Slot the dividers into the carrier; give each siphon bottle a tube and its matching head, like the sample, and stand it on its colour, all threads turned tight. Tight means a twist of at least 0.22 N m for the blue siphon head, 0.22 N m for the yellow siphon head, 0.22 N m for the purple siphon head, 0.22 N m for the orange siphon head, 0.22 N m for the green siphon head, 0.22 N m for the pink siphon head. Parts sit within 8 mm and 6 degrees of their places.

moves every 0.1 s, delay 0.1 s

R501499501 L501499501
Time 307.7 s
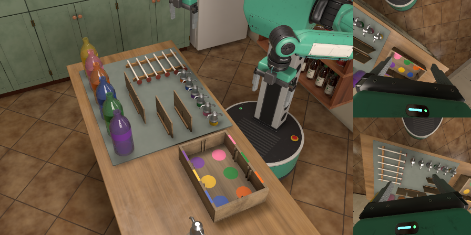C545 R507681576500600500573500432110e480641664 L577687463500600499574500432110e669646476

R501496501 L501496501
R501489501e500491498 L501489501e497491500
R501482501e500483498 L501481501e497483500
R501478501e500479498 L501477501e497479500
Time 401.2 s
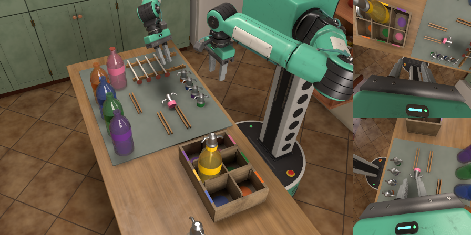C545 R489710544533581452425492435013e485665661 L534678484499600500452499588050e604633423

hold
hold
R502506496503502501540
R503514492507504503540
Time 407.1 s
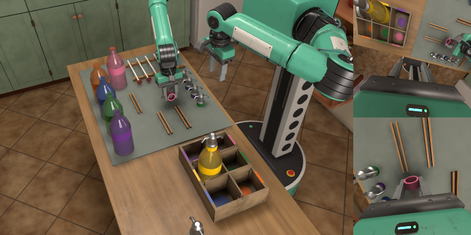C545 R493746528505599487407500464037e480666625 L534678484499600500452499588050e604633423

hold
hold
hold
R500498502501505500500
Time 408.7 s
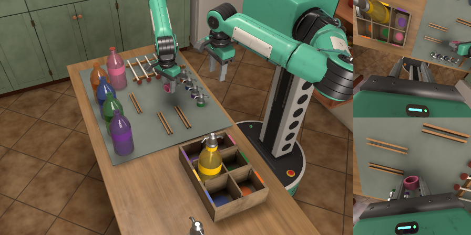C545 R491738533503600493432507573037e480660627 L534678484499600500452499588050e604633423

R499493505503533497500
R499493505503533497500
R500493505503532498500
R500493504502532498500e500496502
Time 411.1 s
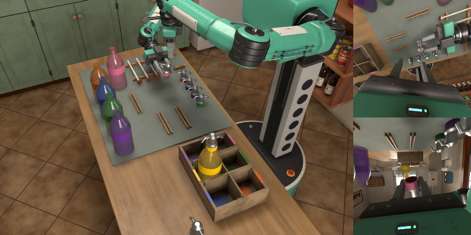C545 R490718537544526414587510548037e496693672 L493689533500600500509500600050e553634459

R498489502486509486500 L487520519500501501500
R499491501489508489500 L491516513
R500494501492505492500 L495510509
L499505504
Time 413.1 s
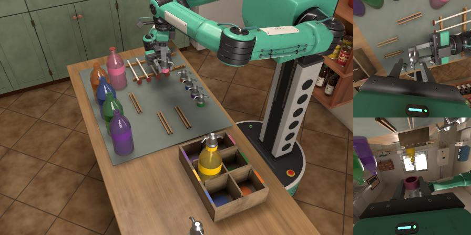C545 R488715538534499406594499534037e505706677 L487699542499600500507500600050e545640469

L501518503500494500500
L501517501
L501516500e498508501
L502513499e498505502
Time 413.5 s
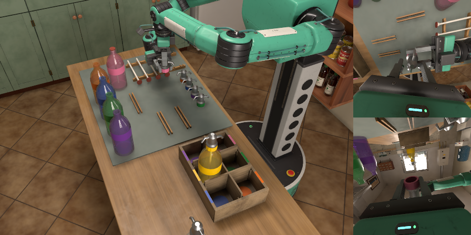C545 R488715539534499406594499534037e505706677 L486707544499600500498500600050e544644470

L502509499
L502504500
hold
hold
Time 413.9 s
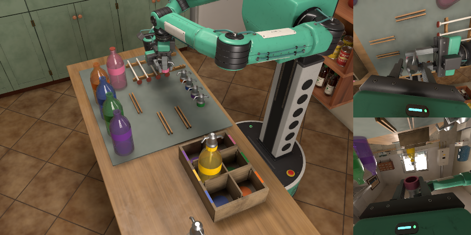C545 R488715538534499406594499534037e505706677 L486711544499600500498500600050e544645470

hold
L501499499500499500460
L501499499500499500460
L502499499500500500460
L502500500500500500490
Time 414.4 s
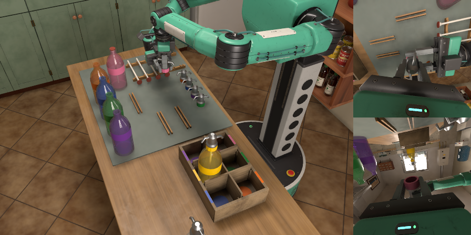C545 R488715539534499406594499534037e505706677 L486711544499600500497500600028e544645470

L502500500500500500490
L502500500500500500490
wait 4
R501498500500500500540 L502499499
R501498501500500500540 L502498499
R500499502500500500540 L501497499
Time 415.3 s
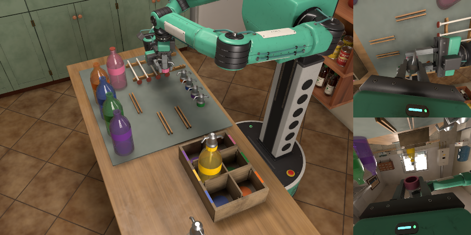C545 R488715539534499406594499534043e505706677 L486711544500600500497500600027e544645470

R500500503500500500540 L501495500
R498499508 L501495500
R496497516 L502494500
R492494528 L502491499
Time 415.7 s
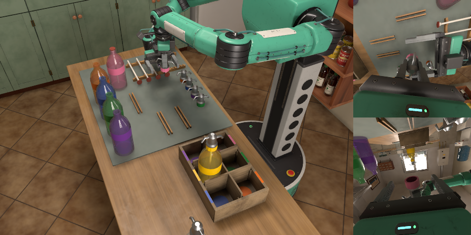C545 R487714541534499406594499534105e505705678 L486710544500600500497500600027e544645470

R487493538499500503500 L502489497
R483493539497500510500 L506488491500498500500
R481494532495501517500 L512490485499496500500
R480496520492501524500 L516493479498494499500
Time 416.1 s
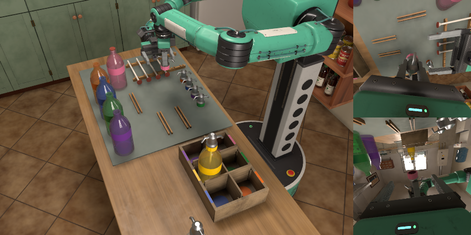C545 R481712555534499406594506534105e509701687 L487707542500600500496500600027e545643469

R482498511491501527500 L518497475498492498500
R483498507491502528500 L518499474497492498500
R483498507490503529500 L518499475497492499500
R484498507490502529500 L519499476497492499500
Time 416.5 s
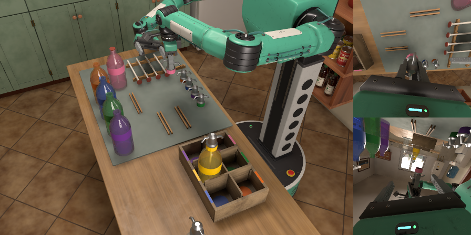C545 R474711561532500405587539530105e511702689 L493705534501600497487503599027e550641461

R484498507491502529500 L519499476497493499500
R483498506492502530500 L517499477498493499500
R483498506492502530500 L514499480498494499500
R483499507492502530500 L511499486499496499500
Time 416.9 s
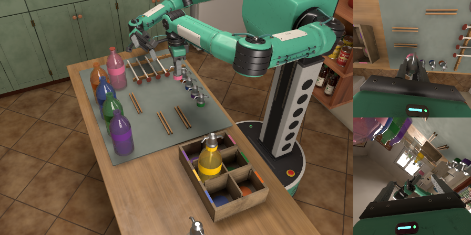C545 R465711565529500404558579518105e512705687 L501705523503600493475508597027e556639453

R483499507492502529500 L507498492499498500500
R483499507492502529500
R484499507492502530500 L502499499500499500500
R483499507492502530500
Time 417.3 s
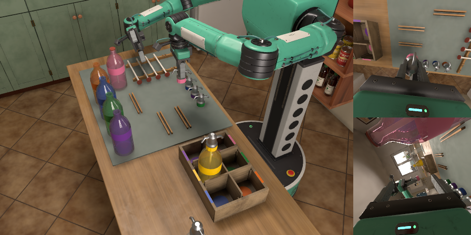C545 R457711568526500403519598506105e512709684 L503705519504600492471509595027e559638450

R483499507493502529500 L502499499500500500500
R484500506493502529500
R484501506493502530500
R483503507493502530500
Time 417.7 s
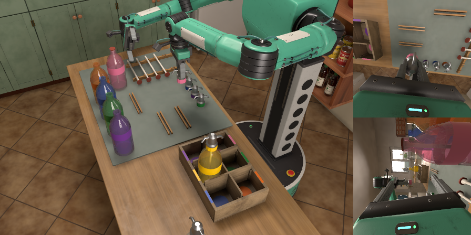C545 R449711571523500403475597494105e512713681 L504705518504600492471509595027e559638450

R483506507493502530500
R483511507494502530500
R483515506494502530500
R482519506495502529500
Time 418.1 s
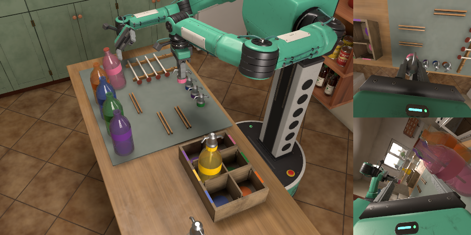C545 R441714574520500402436575487104e512717675 L504705519504600492471509595027e559638450

R483520507495502530500
R484520507495502530500
R484521506495502530500
R484522503495502530500
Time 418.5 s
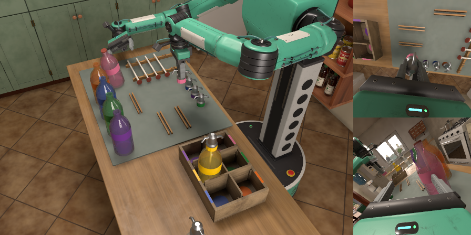C545 R433722577517500401409539485104e511721669 L504705519504600492471509595027e559638450

R487520497496501527500
R494513483497500518500 L501499499
R502506471499500508500
R507502465
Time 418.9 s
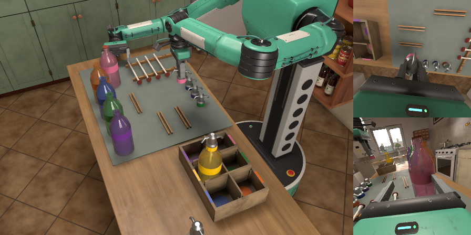C545 R427731576514499401401502486105e509724660 L503705519504600492471509595027e559638450

R509502465501499500500
R507501473
R505500482
R503500491
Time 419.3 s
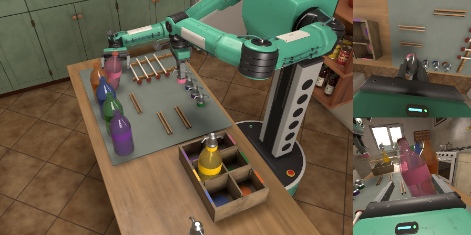C545 R428731565514499401401498487105e508726654 L504705519504600492471509595027e559638450

hold
hold
hold
hold
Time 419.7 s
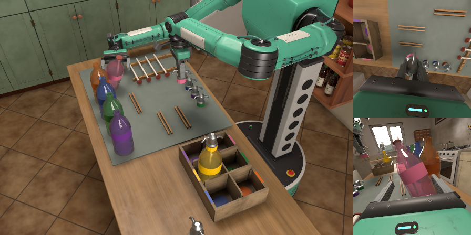C545 R429731561514499401401500486105e508726653 L503705518504600492471509595027e559638450

hold
R502498499 L501499499
R503498498
hold
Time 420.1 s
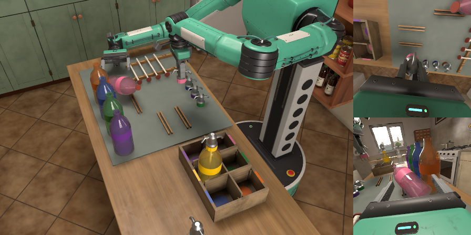C545 R429731561514500401401500486105e508726653 L503705518504600492471509595027e559638450

hold
hold
hold
hold
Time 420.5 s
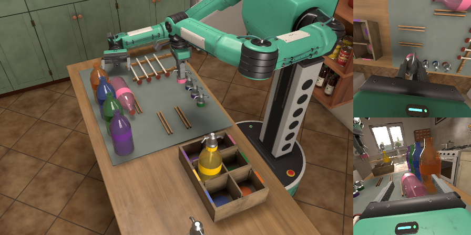C545 R429731561514500401401500486105e508726653 L503705518504600492471509595027e559638450

hold
hold
hold
hold
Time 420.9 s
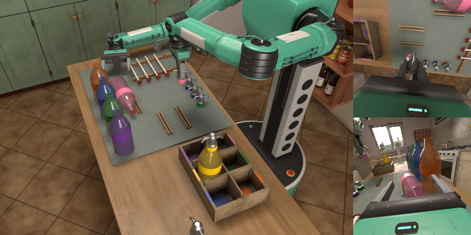C545 R429731561514500401401500486105e508726653 L503705518504600492471509595027e559638450

hold
R503497499503500501490
R506494499507500503500
R511491499513500506500
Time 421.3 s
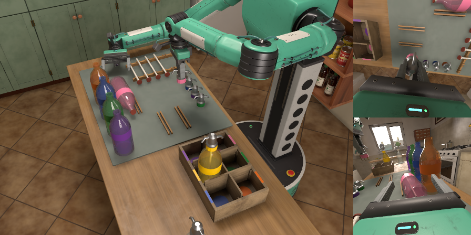C545 R429731561514501401401500486095e508726653 L503705518504600492471509595027e559638450

R515489499517500508500
R516488498520499509500
R515488497521499510500
R513490495521499510500
